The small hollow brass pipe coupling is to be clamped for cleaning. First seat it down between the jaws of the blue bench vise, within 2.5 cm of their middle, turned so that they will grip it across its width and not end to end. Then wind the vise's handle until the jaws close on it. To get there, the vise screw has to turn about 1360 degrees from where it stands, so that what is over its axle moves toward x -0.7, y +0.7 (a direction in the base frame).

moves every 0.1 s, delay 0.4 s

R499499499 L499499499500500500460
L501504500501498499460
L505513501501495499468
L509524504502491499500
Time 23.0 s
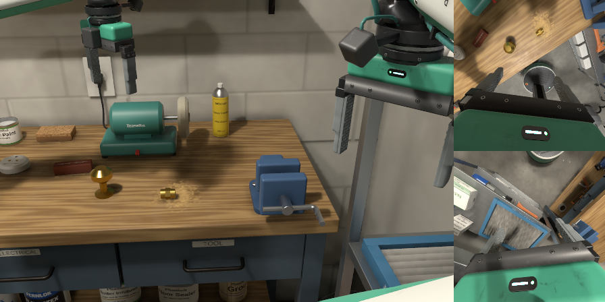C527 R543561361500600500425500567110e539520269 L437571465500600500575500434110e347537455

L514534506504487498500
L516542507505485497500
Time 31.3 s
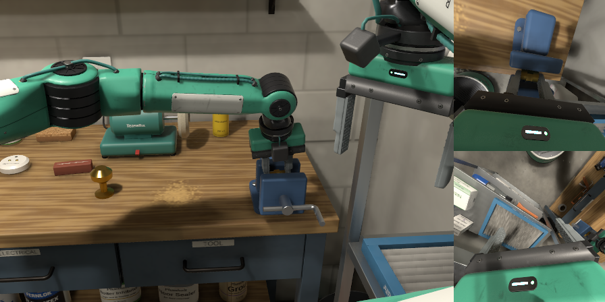C527 R543561361500600500426500567110e539521269 L525623459509596525599489506035e427562428

hold
hold
R487499500500501500460 L498499500500500500514
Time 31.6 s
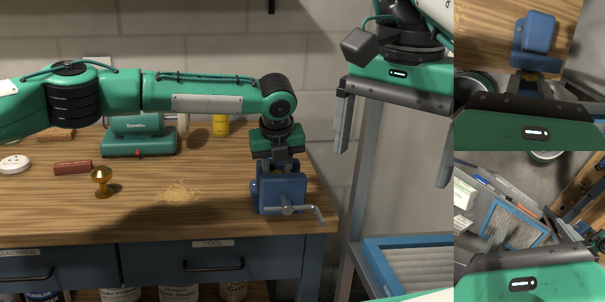C527 R543561361500600500426500567110e539521269 L525623459509596525599489506035e427562428

R475500502500503500460 L498498500
R463506507500504500460 L498491499
R458513512501508501460e498495513 L497481499
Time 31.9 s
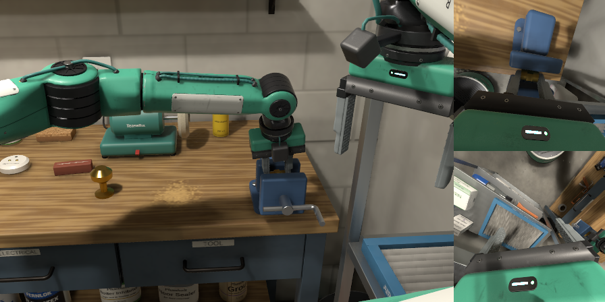C527 R543561361500600500426500567110e539521269 L525623459509596525599489506035e427562428

R468518516504521506477e501500509 L494470499
R482521519508534511500e505509503 L489463499499500500500
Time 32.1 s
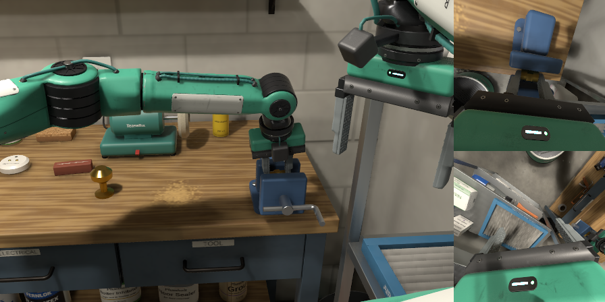C527 R542561361500600500426500567102e539521269 L525623459509596525599489506040e427562428

R492529524510540514500e507515501 L477467498
R497536530510542515500e508518503 L463477497
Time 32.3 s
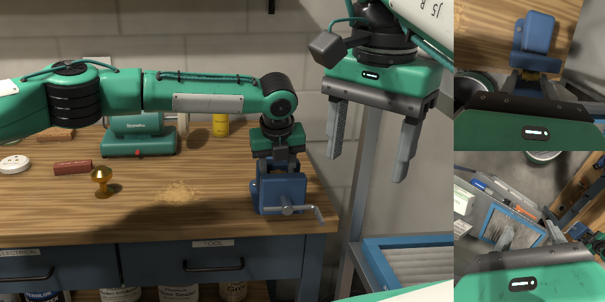C527 R534562362500600500428500569063e539520271 L525621459509596525599489506049e427562428

R498538534510542515500e508518504 L454483499
R499538534511542515500e507517504 L452485499
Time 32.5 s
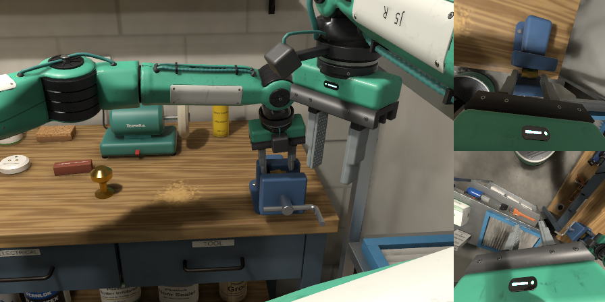C527 R526567367495600504444494583040e539520272 L523613459509596525599489506049e425556430

R501538533511542514500e506515506 L452486497
R503538532510543514500e505512511 L453486496
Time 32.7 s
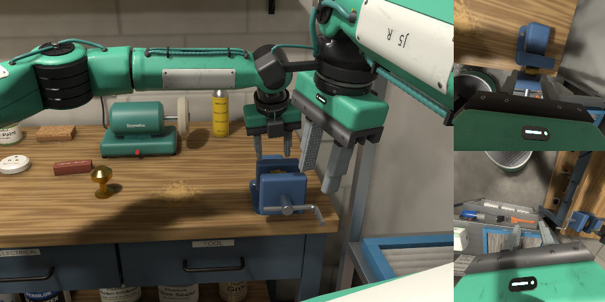C527 R525572371489599512465485593040e540522272 L520608458509596525599489506049e421554433

R504536531511543515500e503508513 L456487497
R506533531511541515500 L461489498
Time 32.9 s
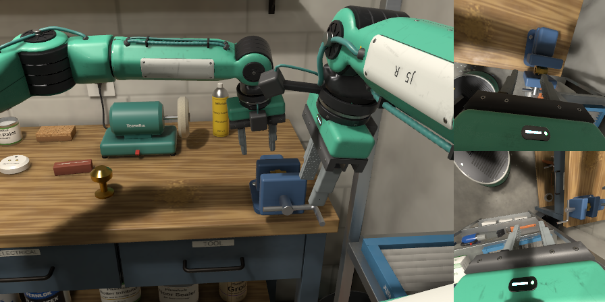C527 R525581378484596523498476597040e541526273 L511604458510596525599489506049e411550441

R509532532509537514500e503510524 L470492499
R513533534508532514500e505519529 L480494499
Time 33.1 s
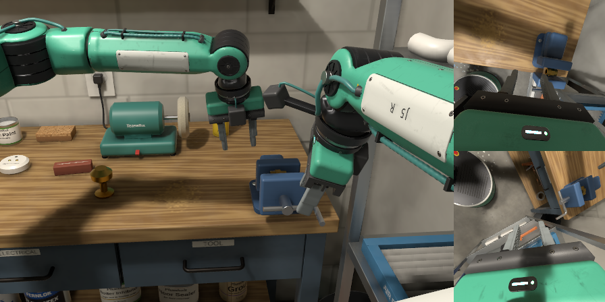C527 R525589386483592536531470590040e542528274 L500601458510596525599488506049e401548446

R520534538508526515500 L490498499
R525534541508521516500
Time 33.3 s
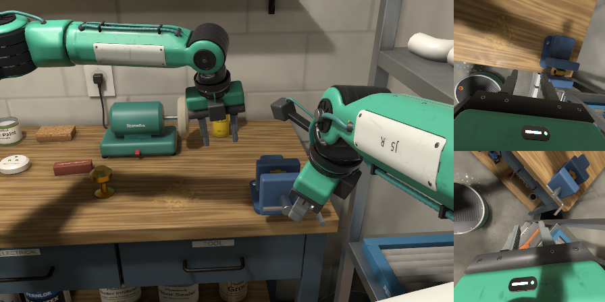C527 R526597393487587547561469573040e543530276 L491598457510596525599488506049e392546450

R526530539508518515500
R524526535507517514500 L499499499
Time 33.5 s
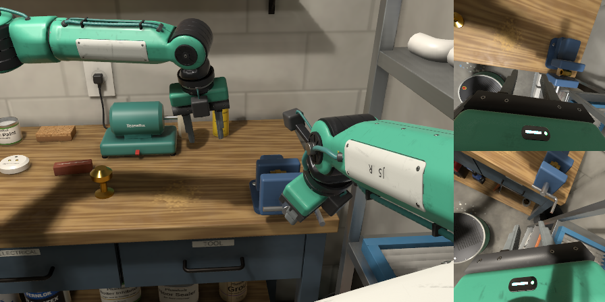C527 R529606402493582557585475546040e544534284 L483596457510596525599488506049e384544453

R517520528505512509500
R510518522503507505500
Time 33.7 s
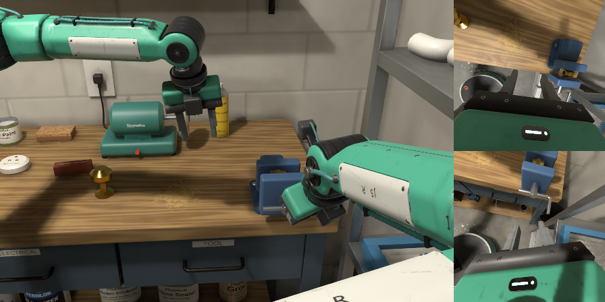C527 R532612408495579562593481532040e545536288 L482596456510596525599489506049e384544453

R505516519
R502517517
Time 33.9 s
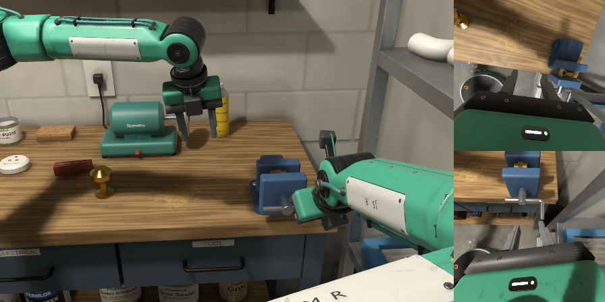C527 R538619417494574567598491519040e545543294 L482596457509597524599489506049e384544453

R500515515
R499512512
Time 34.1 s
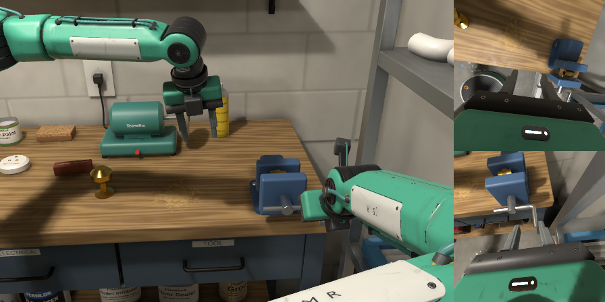C527 R542624424495572570600498509040e545549299 L482596456509597524599489506049e384544453

R499506506
hold
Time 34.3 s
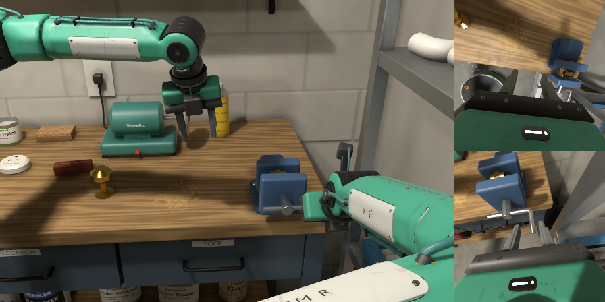C527 R543628428495571570600501506040e545553303 L482596456509597524599489506049e384544453

hold
hold
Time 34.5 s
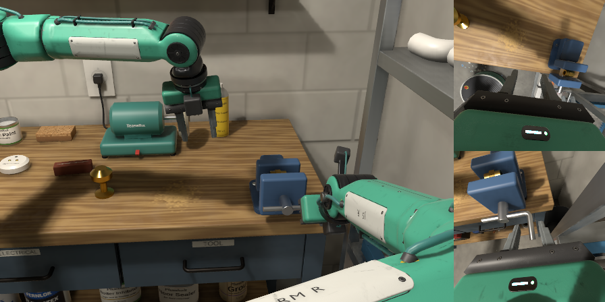C527 R543631432495571570600500507040e544556307 L482596456509597524599489506049e384544453

hold
R498498499
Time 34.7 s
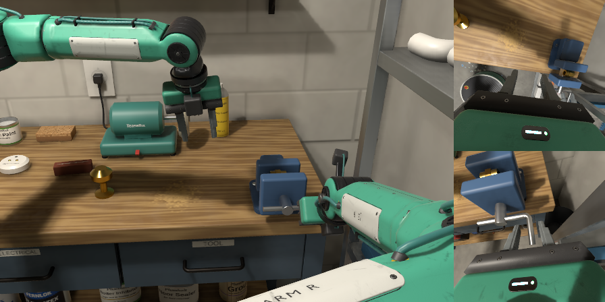C527 R543633434495571571600500506040e543557309 L482596457509597524599489506049e384544453

L500499499
R498498499
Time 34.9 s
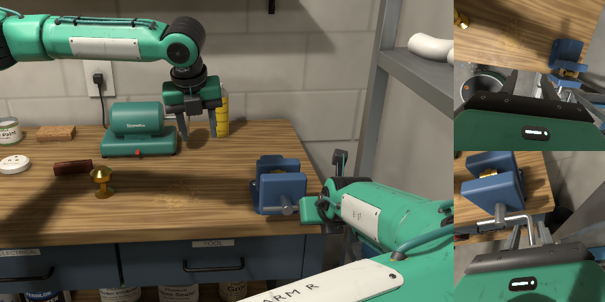C527 R543633434495571571600500506040e543557309 L482596456509597524599489506049e384544453

hold
hold
R501500498500501500486
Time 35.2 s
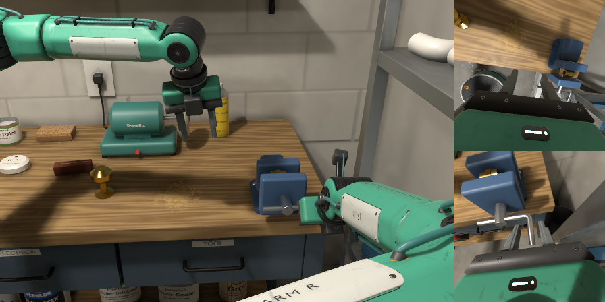C527 R543633434495571571600500506040e543557309 L482596456509597524599489506049e384544453

R503501498500501500469
hold
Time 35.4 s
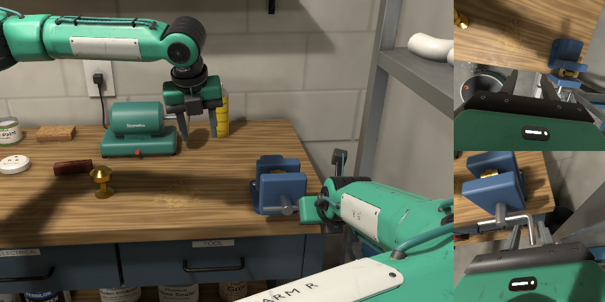C527 R543633434495571571600500506040e543557309 L482596456509597524599489506049e384544453

hold
hold
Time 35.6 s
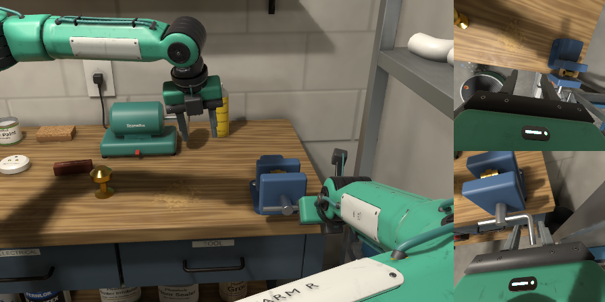C527 R543633434496571571600500506037e543557309 L482596456509597524599489506049e384544453

R499501499e498499506
R498506499e498502506
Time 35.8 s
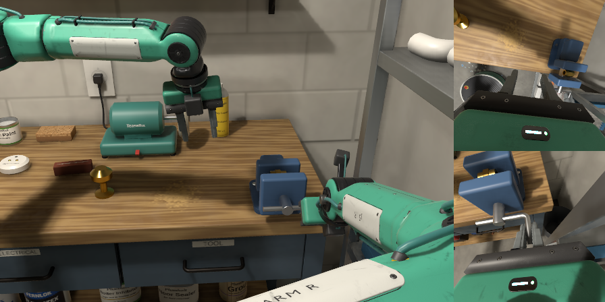C527 R544633433496571571600500506012e543557309 L482596456509597524599489506049e384544453

R497512499e498507507
R492520498e498511509
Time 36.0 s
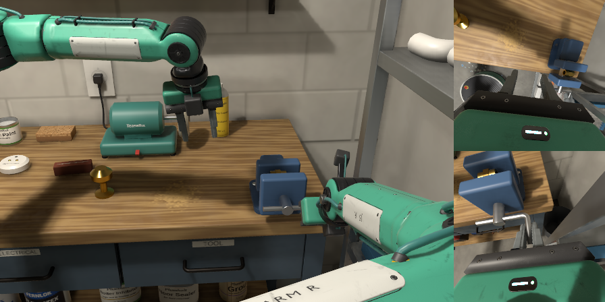C527 R544633433496571571600500506012e543557309 L482596456509597524599489506049e384544453

R486524498e496508512
R477525497e496509512
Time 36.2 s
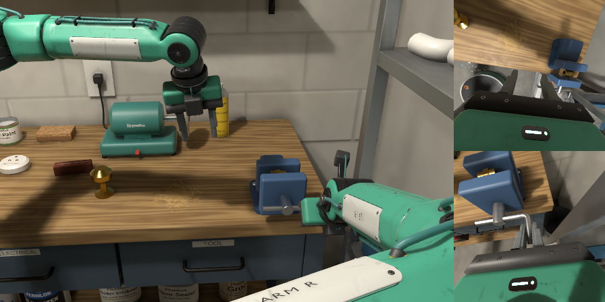C527 R544634433496570571600500506012e543557309 L482596456509597524599489506049e384544453

R468521497e497513510
R462512497e498513507
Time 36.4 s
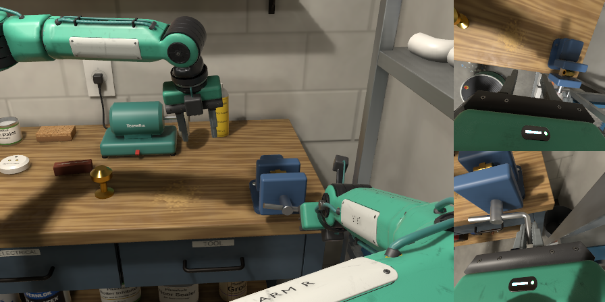C527 R543637433496570571600500506012e543557310 L482596456509597524599489506049e384544453

R458503497
R460491497
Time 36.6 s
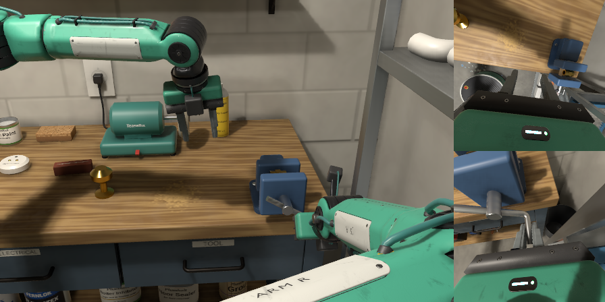C527 R541643433496570571600500506012e542558312 L482597456509597524599489506049e384544453

R464482498
R471475498e499491502
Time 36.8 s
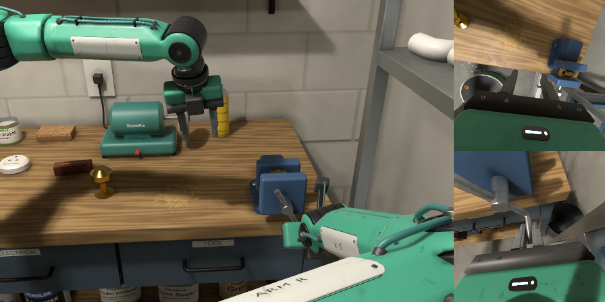C527 R534648433496571571600500505012e542561314 L483596456509597524599489506049e384544453

R477469499e499483502
R487465500e499479501
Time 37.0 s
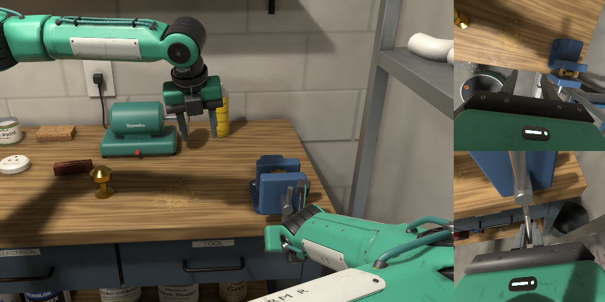C527 R526648433497571571600500505012e542564313 L482596456509597524599489506049e384544453

R496462500
R508463501500500500506
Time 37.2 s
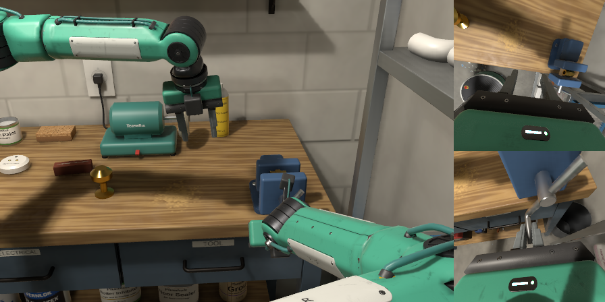C527 R518642432497571571600500505012e542564312 L482596456509597524599489506049e384544453

R518466502
R530473502
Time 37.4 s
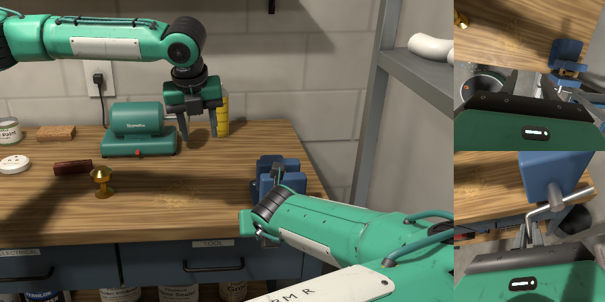C527 R515637432497571571600500505012e543562312 L482596456509597524599489506049e384544453

R538483503
R543495503 L501501500
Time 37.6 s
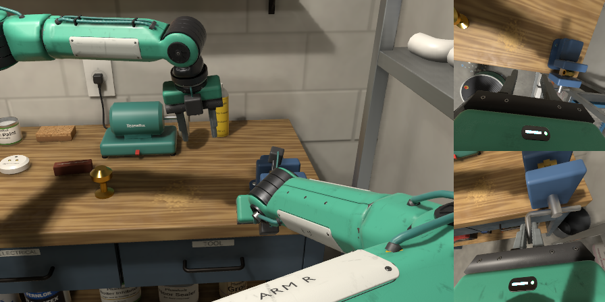C527 R515629432496571571600500505012e543556311 L482596456509597524599489506049e384544453

R542506503
R538518502500501499500
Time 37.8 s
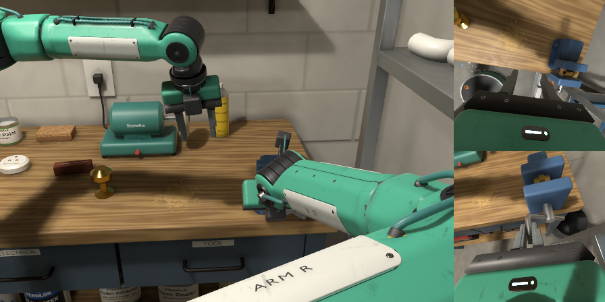C527 R519620433496571570600501506012e543549309 L481596456509597524599489506049e384544453

R531525501
R522531500 L498498499
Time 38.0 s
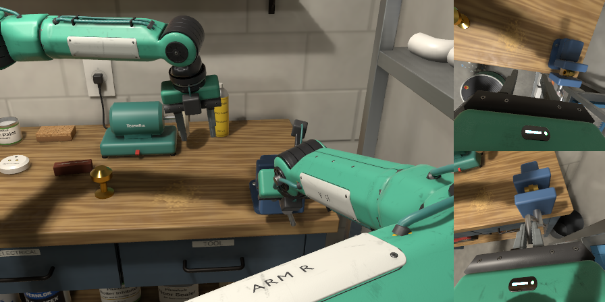C527 R526618433496571571600500506012e543549308 L482596456509597524599489506049e384544453

R513535500e499525507
R502537500e498521511 L499498499
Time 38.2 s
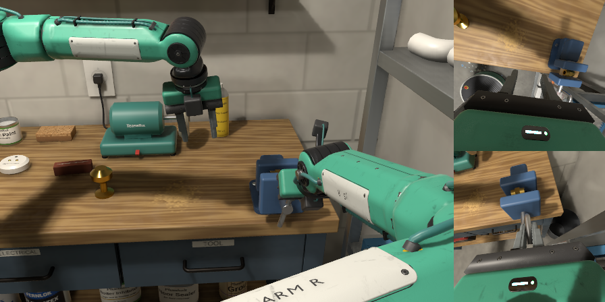C527 R535620434496571571600501506012e544551307 L482597456509597524599489506049e384544453

R492538499e496517511
R480535498e495510514
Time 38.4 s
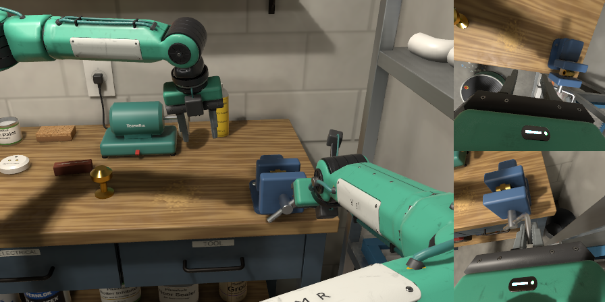C527 R542627434496571571600500505012e544559307 L482596456509597524599489506049e384544453

R470526498
R462516497500500500500
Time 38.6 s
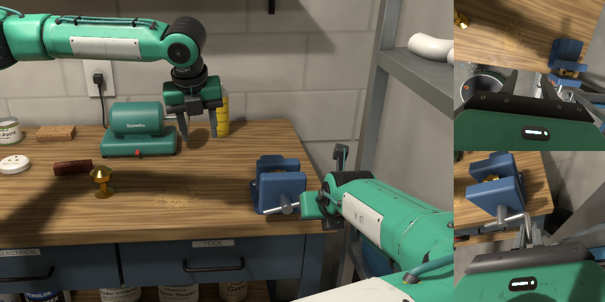C527 R544633434496571571600500505012e544561307 L482596456509597524599489506049e384544453

R458506497
R458495497
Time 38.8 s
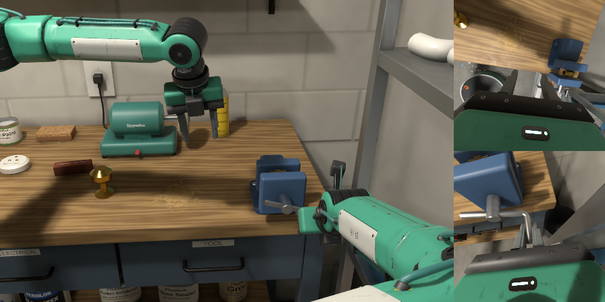C527 R542642434496571571600500505012e544565309 L483597456509597524599489506049e384545453

R462486498
R468477498e499495503 L499499499
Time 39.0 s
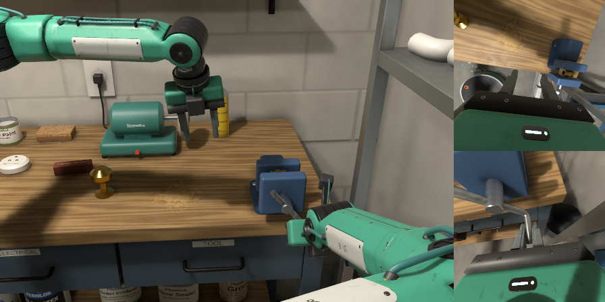C527 R537648434496571571600500505012e543565312 L483596456509597524599489506049e384544453

R474471498
R482467499
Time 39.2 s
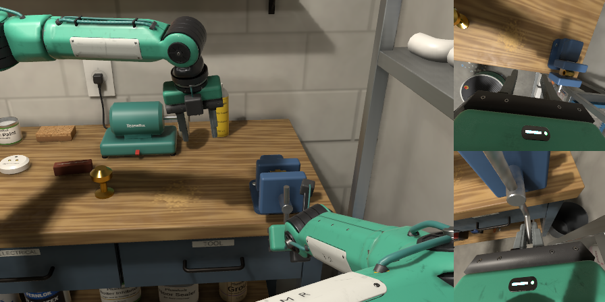C527 R528649434496571571600500505012e542565313 L482596457509597524599489506049e384544453

R491464499 L499500499
R502462500e499474499
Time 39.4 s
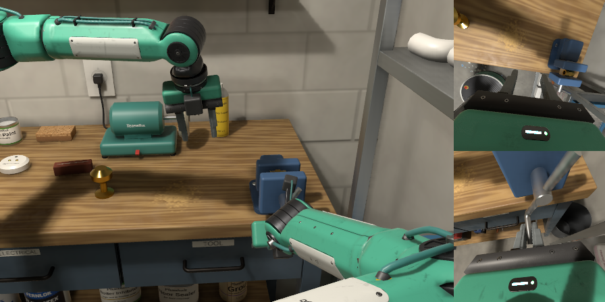C527 R520645433497571571600500505012e542567313 L482596456509597524599489506049e384544453

R513464501
R524469502
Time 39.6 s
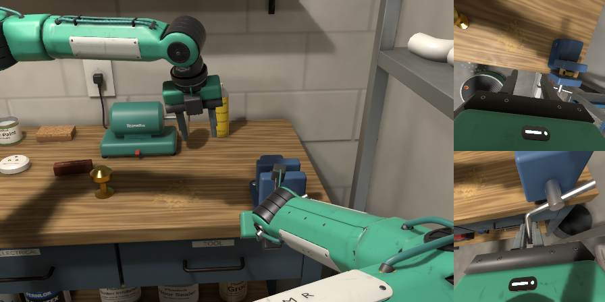C527 R515639433497571571600500505012e542564313 L482596457509597524599489506049e384544453

R532477502
R537488503
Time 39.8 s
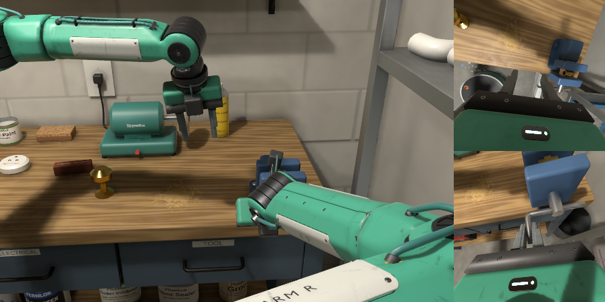C527 R514631433496571571600500505012e543560312 L482596457509597524599489506049e384544453

R536498502
R529505502
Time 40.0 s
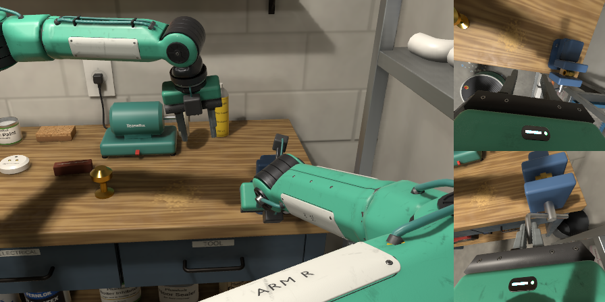C527 R517624433496571570600500505012e542554311 L482596456509597524599489506049e384544453

R521507501
R510505500
